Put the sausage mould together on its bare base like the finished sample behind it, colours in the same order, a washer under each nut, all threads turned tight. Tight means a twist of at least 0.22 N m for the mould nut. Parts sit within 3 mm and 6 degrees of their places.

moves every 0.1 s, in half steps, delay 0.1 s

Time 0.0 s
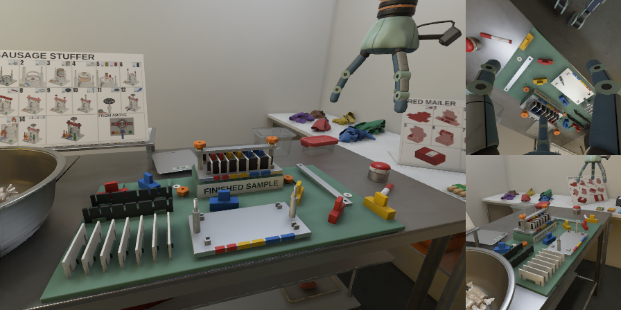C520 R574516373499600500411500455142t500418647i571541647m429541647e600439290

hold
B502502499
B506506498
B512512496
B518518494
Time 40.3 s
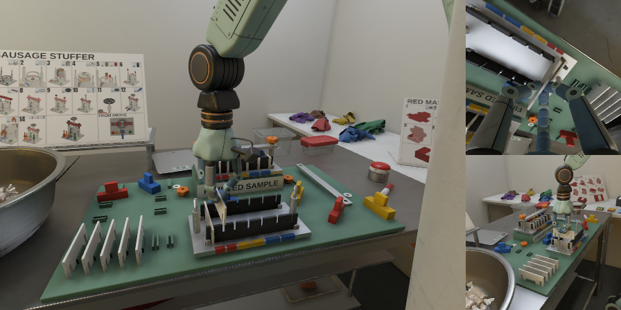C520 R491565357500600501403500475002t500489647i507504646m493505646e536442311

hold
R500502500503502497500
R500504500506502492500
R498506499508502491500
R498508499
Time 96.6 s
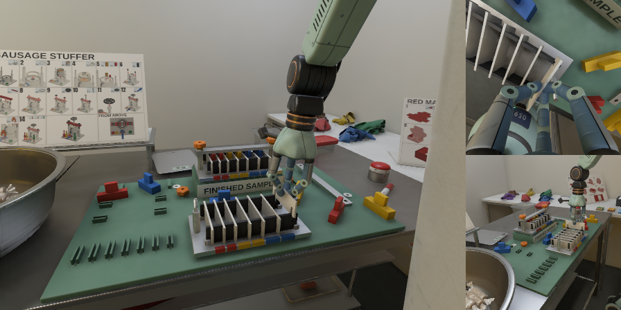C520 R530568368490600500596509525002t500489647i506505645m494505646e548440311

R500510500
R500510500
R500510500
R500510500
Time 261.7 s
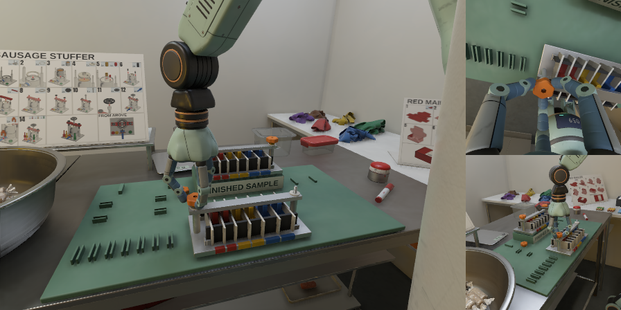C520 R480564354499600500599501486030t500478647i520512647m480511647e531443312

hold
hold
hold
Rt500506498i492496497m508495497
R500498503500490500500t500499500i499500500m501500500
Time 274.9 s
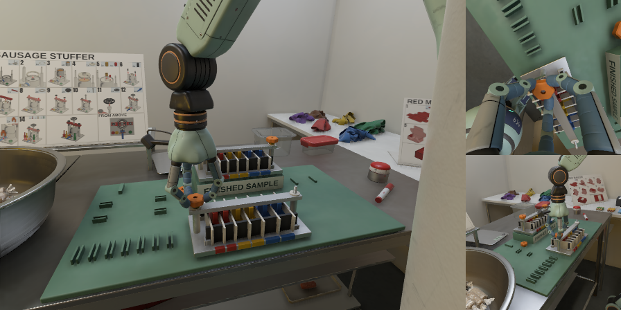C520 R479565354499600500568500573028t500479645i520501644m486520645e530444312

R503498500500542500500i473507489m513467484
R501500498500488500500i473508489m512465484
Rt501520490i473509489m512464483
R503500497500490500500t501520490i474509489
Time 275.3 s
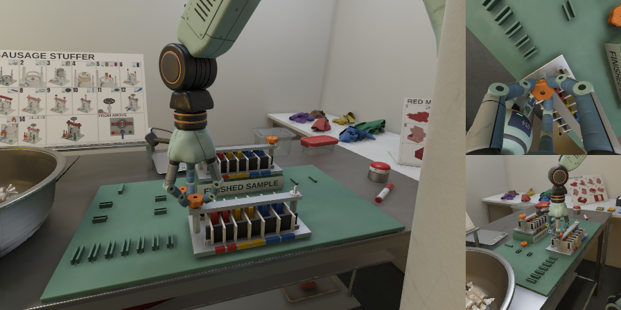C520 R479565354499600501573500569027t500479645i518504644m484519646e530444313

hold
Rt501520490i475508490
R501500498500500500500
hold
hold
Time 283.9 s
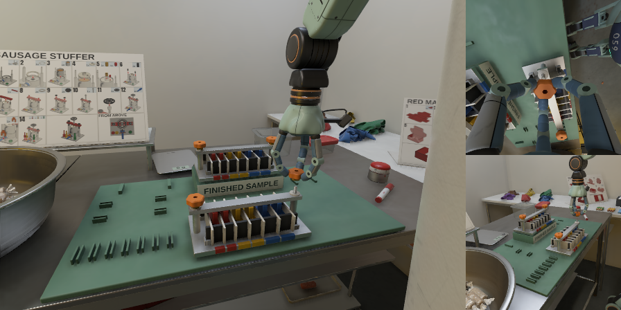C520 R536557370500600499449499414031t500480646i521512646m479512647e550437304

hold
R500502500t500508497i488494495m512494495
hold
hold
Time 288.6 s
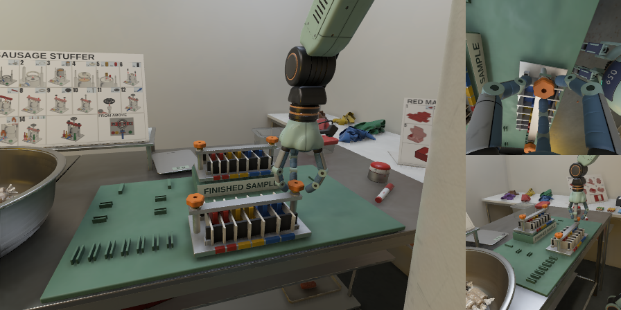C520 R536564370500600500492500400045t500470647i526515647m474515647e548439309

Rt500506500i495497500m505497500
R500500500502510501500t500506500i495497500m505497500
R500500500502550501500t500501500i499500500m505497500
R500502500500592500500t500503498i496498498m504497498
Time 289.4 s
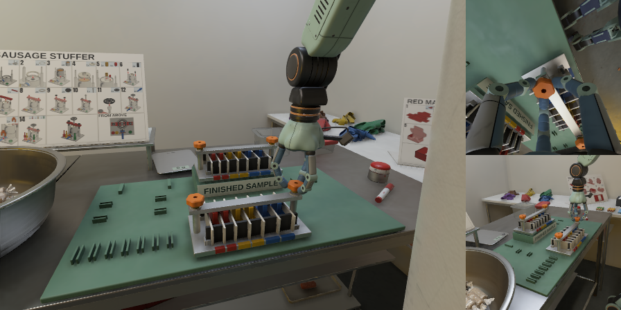C520 R536564370499600500422500437030t500477646i521511646m481512646e549439309

R498498499500618500500
R498498499500616500500
R499500502500616500500i486494494
R499500502502616501500
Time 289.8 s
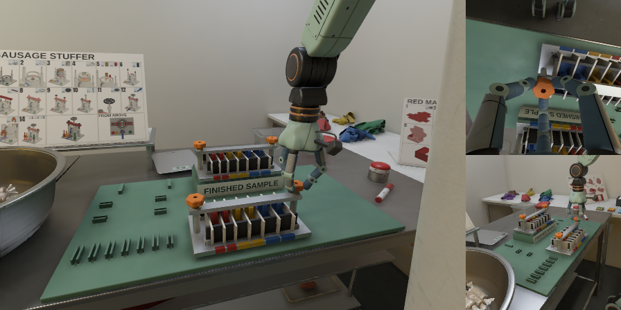C520 R536564370500600501402500521030t500477646i520511646m481511646e549439309

R497498500502616501500
R497498500500616503500
R499500502500618503500
R499500502500618500500
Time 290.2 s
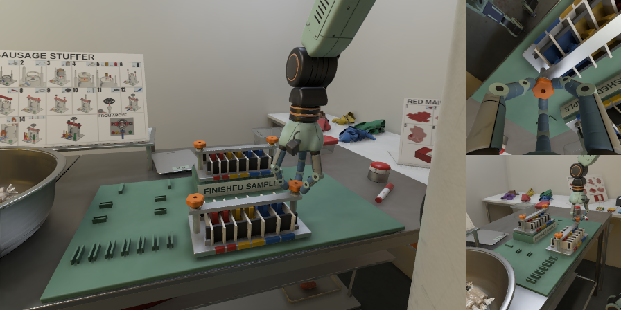C520 R536564370499600501454499589030t500477646i520511646m480511646e549439309

R499498502500618500500
R499498502502616501500i488493495
R499500502502616501500
R499500502500618500500
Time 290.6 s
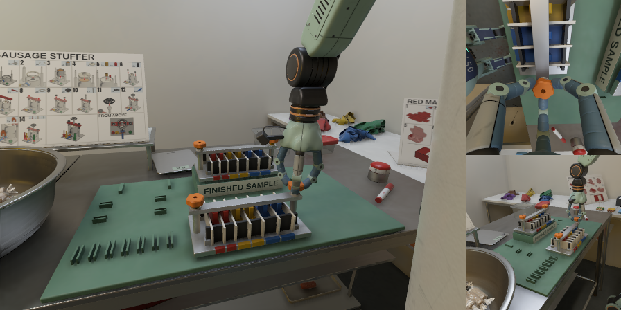C520 R536564370500600501540499592030t500477646i519512646m480511646e549439309

R499498502500618500500
R499498502502616501500
R499500502502618501500
R499500502500618500500
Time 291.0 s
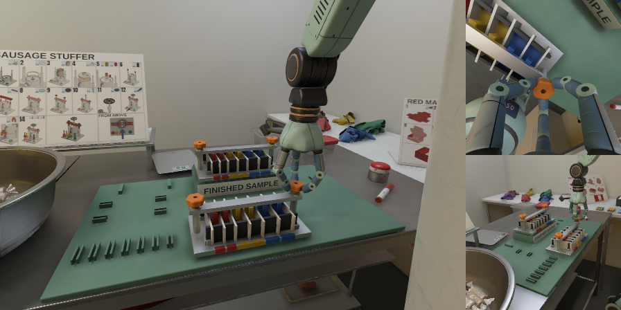C520 R536564369500600501596500527030t500477646i520512646m480512646e549439309

R499500502500616500500
R499500502500616500500
R499498502500616500500i488491494m513490494
R499498502500608500500
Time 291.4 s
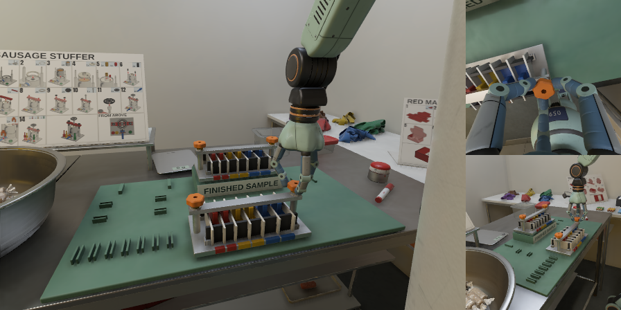C520 R536564370500600501581501442030t500478646i520512647m480512646e548439309

R499500502500570500500
hold
hold
hold
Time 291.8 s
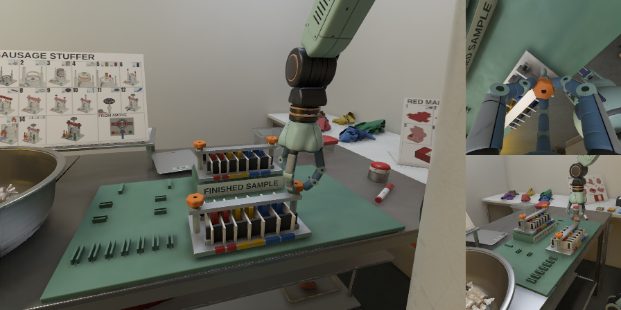C520 R536564370500600500541500409030t500478646i520512647m481512646e548439309

Rt500505498i493496497m506495497
R499498502500490500500t500499500i499500500m501500500
R499498502500450500500t500498500i502501500m498501500
R500500500500406500500t500496500i503501500m497502500
R500500500500388500500t500497500
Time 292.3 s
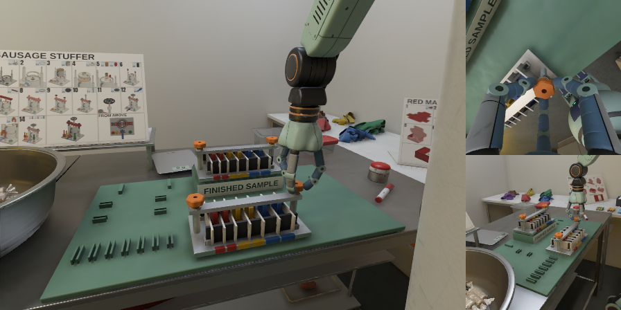C520 R536564370500600500556500417033t500476646i521514647m479512647e548439309

R500500500500384500500
R500500500500382500500
R500500500500384500500
R500500500500384500500
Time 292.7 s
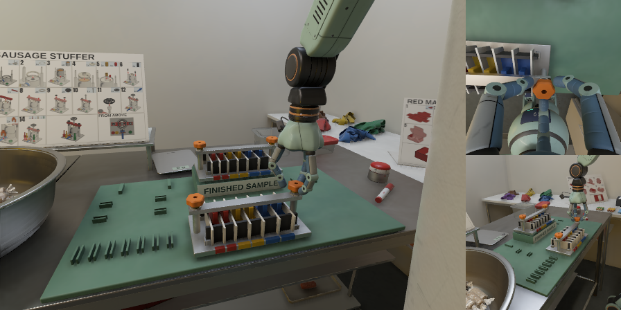C520 R536564370500600501599500490038t500473647i524514647m477514647e548439309

R501500498500382500500
R501500498500382500500m500499500
R500500500500384500500
R500500500500384500500
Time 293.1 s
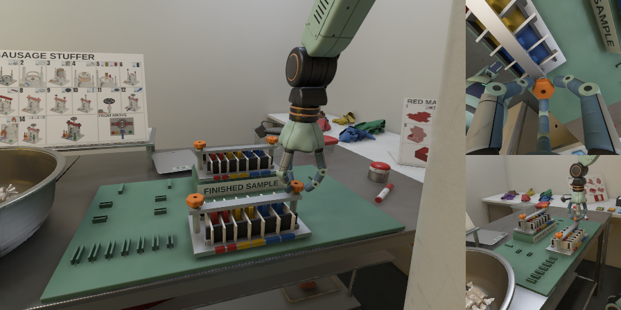C520 R536564370500600501570500571038t500473647i524514647m477514647e549439309

R500500500500382500500t500499500
R500500500501384498500
R500500500501384498500
R500500500498382499500
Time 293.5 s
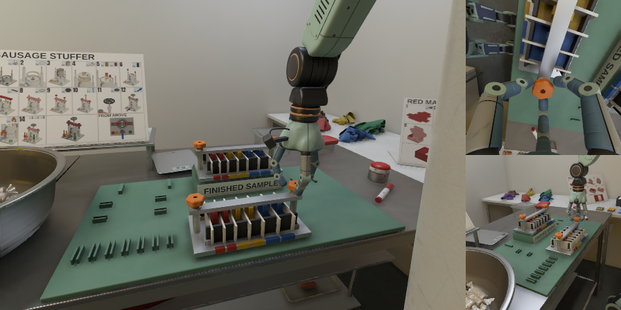C520 R536564370499600501489499599039t500473647i524514647m477513647e549439309

R500500503498384499500
R499500502500382500500
R500500500500382500500
R501500498501384498500
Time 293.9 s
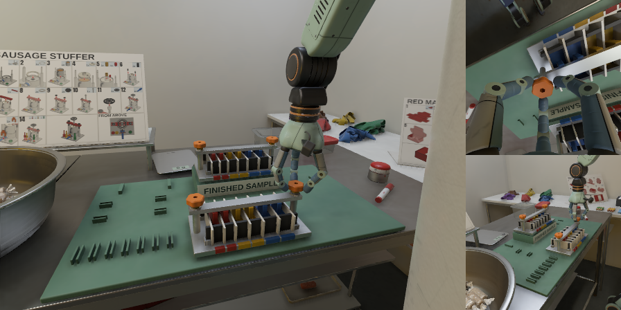C520 R536564370499600501415499553039t500472647i524514647m477513647e549439309

R500500500501382498500
R500500500498382499500
R500500500498384499500
R500502500500382500500
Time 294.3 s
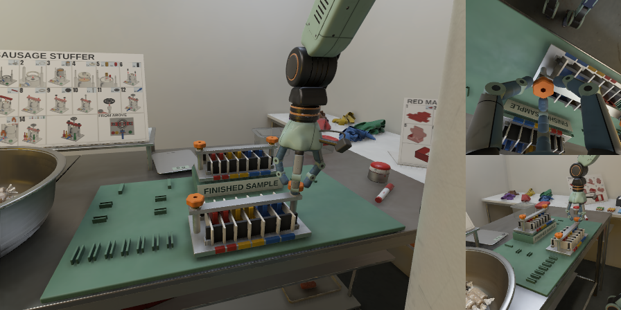C520 R536564370500600500405500468039t500472647i524514647m477513647e549439309

R500500500500382500500
R500500500500382500500
R500500500500392500500
R500500500501434498500
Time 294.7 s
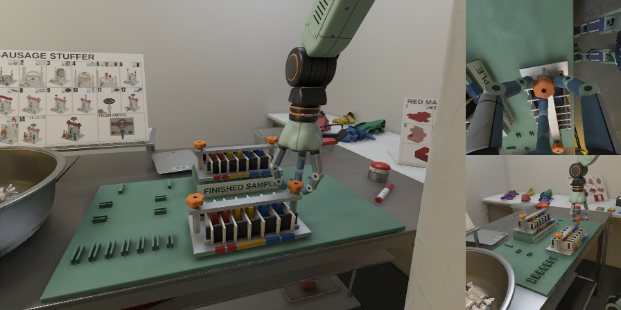C520 R536564370500600500466500406039t500472647i524514647m477513647e548439309

R500500500501476498500
R500500500500496500500
hold
R500500500
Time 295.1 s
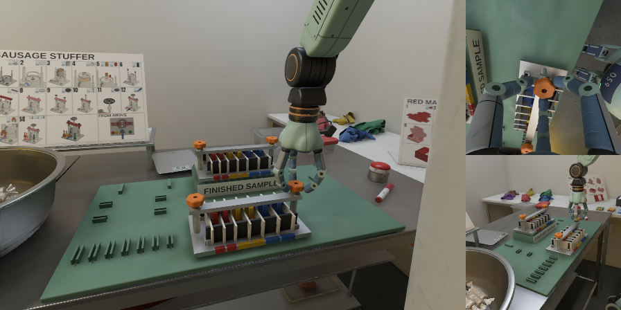C520 R536564370500600501496501400039t500472647i524514647m477513647e548439309

Rt500505500i495497500m505497500
hold
Rt500505500i495497500m505497500
Ri500500499m501500499
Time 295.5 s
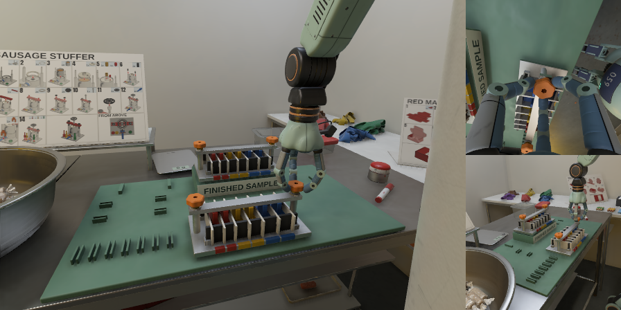C520 R536564370500600500495501400033t500476647i522512648m479512647e548439309

R500500500500510500500t500504498i493496497m506497497
R500500500500550500500t500508496i487493494m512493494
R500500500500592500500t500511495i483491492m515491492
R500500500502612501500m514491493
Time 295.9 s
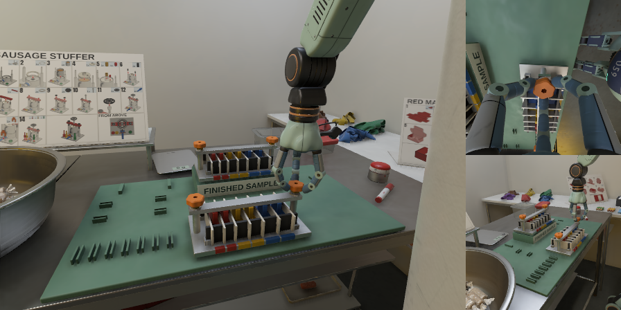C520 R536564370500600500470500405030t500477646i521511647m481512646e548439309

R500500500502618501500t500510496
R500500500500618500500i484493493
R500500500499618502500
R498500499499616502500
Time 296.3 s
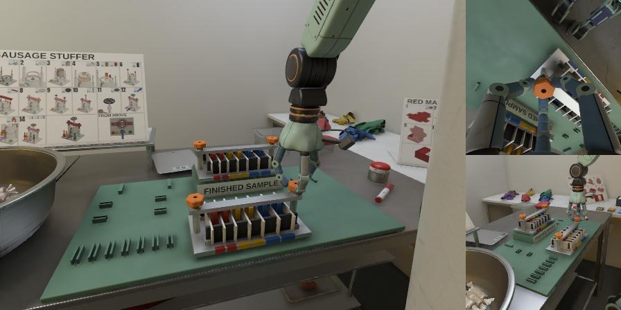C520 R536564370500600501407500463030t500477646i521511646m481511646e548439309

R498500499500618500500
R497500500500618500500
R497500500502618501500
R500500500502618501500
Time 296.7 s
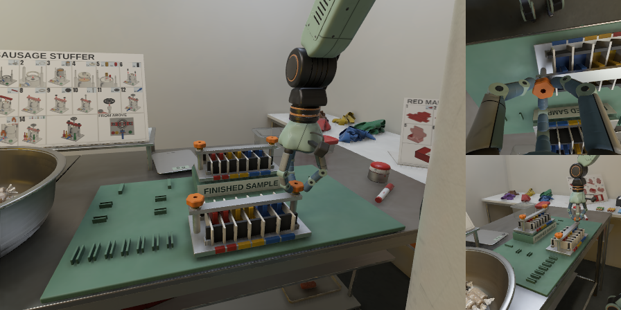C520 R536564370500600500413499549030t500477646i520511646m480510646e548439309

R499500502500618500500
R497500500500618500500
R497500500502618501500
R499500502502618501500
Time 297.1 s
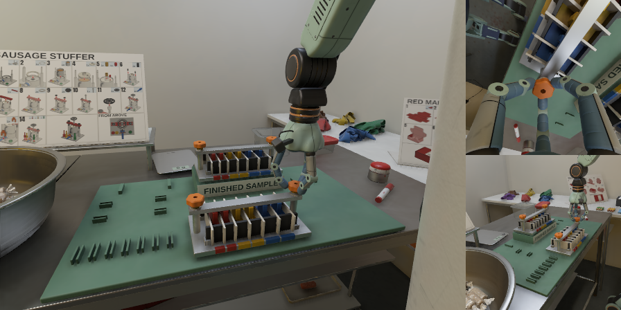C520 R536564370500600501484499599030t500477646i520511646m480510646e548439309

R499500502502618501500i486494494m515493494
R499500502502618501500
R499500502502618501500
R499500502500618500500
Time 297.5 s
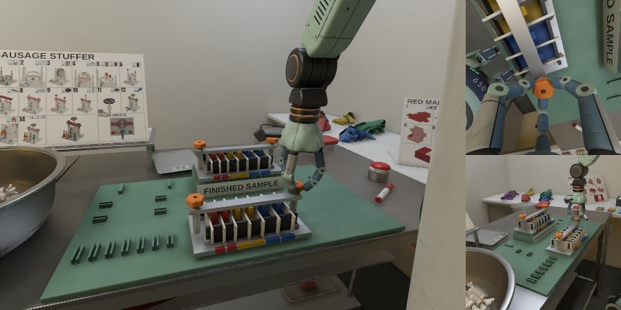C520 R536564369500600501567499574030t500477646i520512646m480510647e548439309

R499500502500616500500
R499500502502616501500
R499500502502618501500i487492494
R499500502502618501500
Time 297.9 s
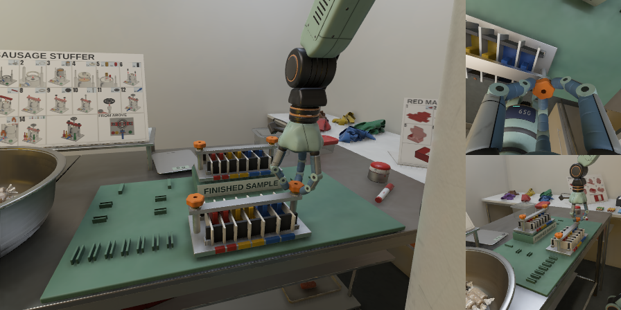C520 R536564369500600501600500494030t500478646i520512647m480511647e548439309

R499500502500618500500
R499500502500616500500
R499500502500610500500
R500500500500568500500
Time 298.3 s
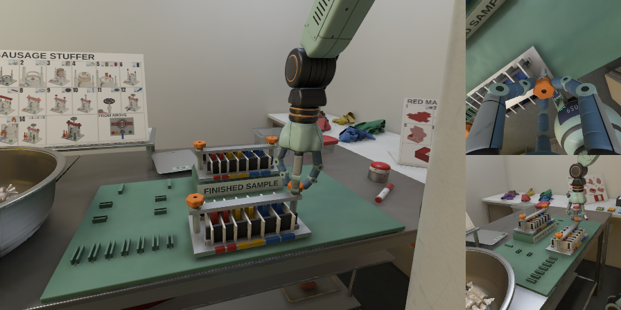C520 R536564370500600500559500419030t500478646i521512647m480512647e548439309

hold
Rt500508496i487494494m512493494
Rt500507497i489495495m510494495
Rt500505498i492496497m508495497
Rt500502499i497499499m503498499
R500500500500492500500t500499500i501500500m499501500
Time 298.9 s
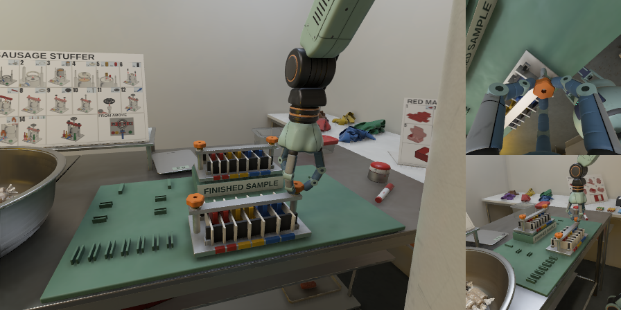C520 R536564370500600500542500409030t500477646i521512647m481511647e548439309

R500500500500452500500t500497500i502501500m497502500
R500500500500408500500t500497500i502501500
R500500500500386500500i502501500
R500500500500382500500
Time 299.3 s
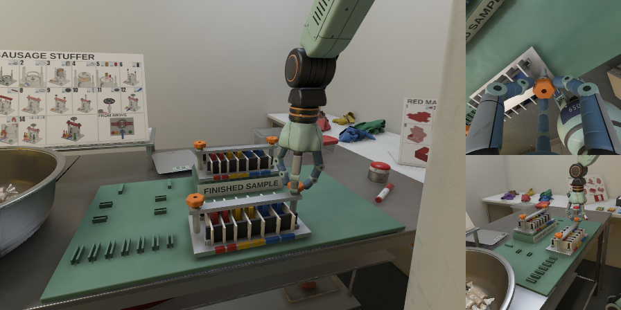C520 R536564370500600500571500430036t500475646i523513647m478513647e548439309

R500500500500382500500m499501500
R500500500500382500500m499500500
R500500500500382500500i499500500
R500500500500384500500
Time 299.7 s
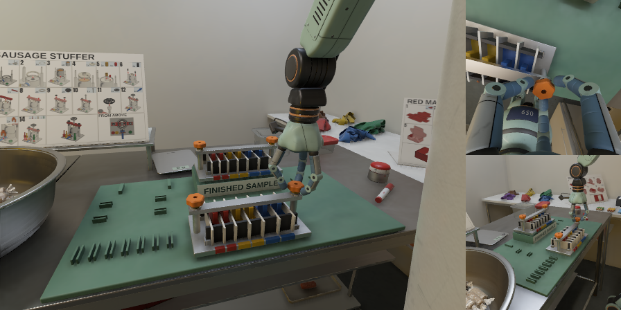C520 R536564370500600501599500512038t500474646i524514647m477514647e548439309

R502500501500384500500
R502500501500382500500t500499501
R500500500500384500500
R500500500500382500500
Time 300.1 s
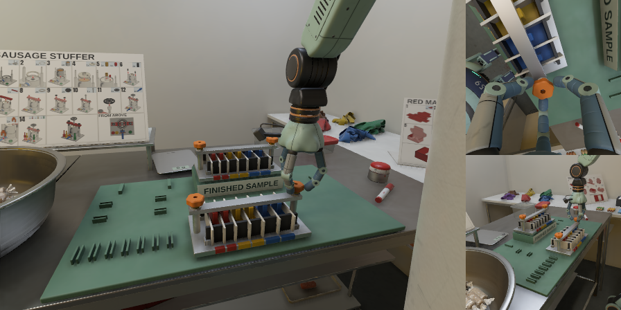C520 R536564370500600501553499585038t500473646i524514647m477513647e549439309

R500500500500382500500
R500500500500382497500
R500500500500382497500
R499500502500382500500
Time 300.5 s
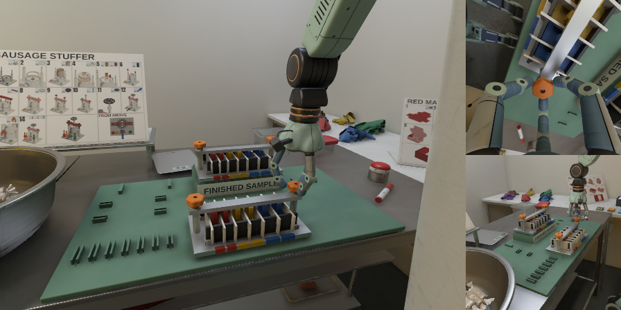C520 R536564370500600501468499595039t500473647i523514647m477513647e549439309

R500500500500382500500
R500500500500380500500
R500500500498382499500
R500500500498384499500
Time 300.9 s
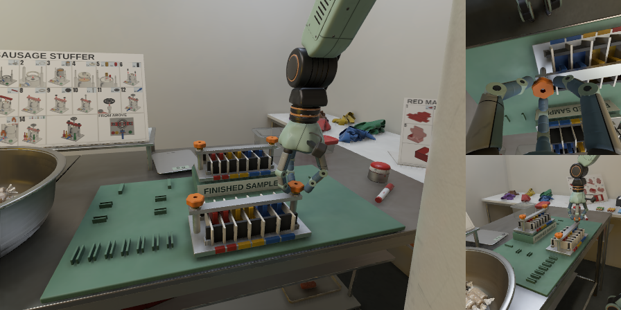C520 R536564370499600501406499533039t500473647i523514647m477513647e549439309

R500500500500384500500
R500500500500384500500
R500500500501382498500
R500500500501382498500
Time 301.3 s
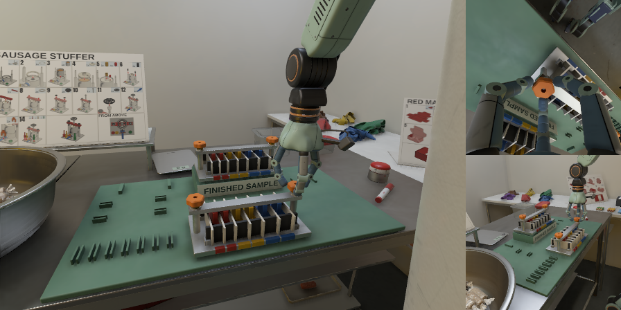C520 R536564370499600500415500448039t500473647i523514647m477513647e548439309

R500500500500382500500
R500500500500392500500
R500500500500434500500
R498500499500478500500
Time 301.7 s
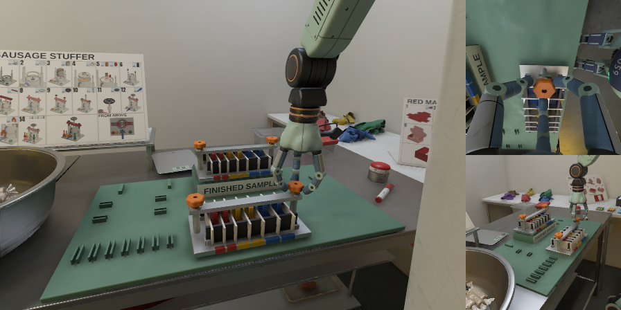C520 R536564370500600501485501401039t500473647i524514647m477513647e548439309

hold
hold
Rt500506500i494497500m505497500
hold
